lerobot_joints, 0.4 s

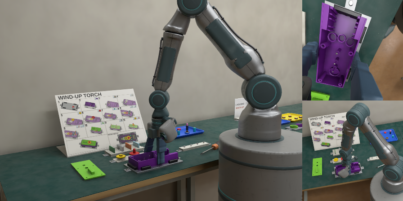R joints -42 32 135 1 13 -42, 312 251 828, 0 1 -100, -99 12 0, 82. Torso joints 181. Base. Camera -561 1013 1245, 76 -63 -15, -64 -77 -2
{"j1.pos": -41.6, "j2.pos": 31.7, "j3.pos": 134.8, "j4.pos": 0.7, "j5.pos": 12.9, "j6.pos": -42.0, "grip.pos": 91, "t1.pos": 181.5, "forward.pos": 0.0, "left.pos": 0.0, "turn_left.pos": 0.0}

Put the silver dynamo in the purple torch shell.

{"j1.pos": -41.4, "j2.pos": 30.5, "j3.pos": 135.0, "j4.pos": 0.6, "j5.pos": 14.0, "j6.pos": -42.0, "grip.pos": 100, "t1.pos": 181.5, "forward.pos": 0.0, "left.pos": -0.2, "turn_left.pos": 0.0}
